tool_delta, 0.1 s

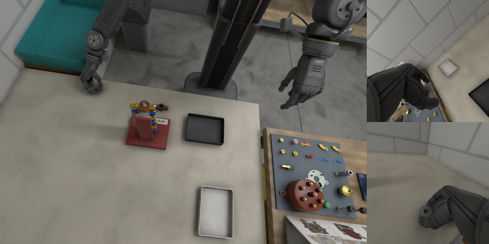R -300 733 447, 28 86 -42, -83 0 -56, 15, tips 12 20 105, 12 59 106, 5 37 62, -9 34 55, -18 33 50. L 297 388 247, 0 100 0, 11 0 99, 26, tips 12 -13 105, 13 -65 105, 5 -37 62, -9 -34 56, -18 -33 50. Base. Camera 748, 10 91 39, 99 -11 0

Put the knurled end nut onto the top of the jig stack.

R500500500500500500485t501503500i501497500m500500499l500500500 L500500500500500500500t500500500i500500500m500500499r500500499l500500500 B500500500
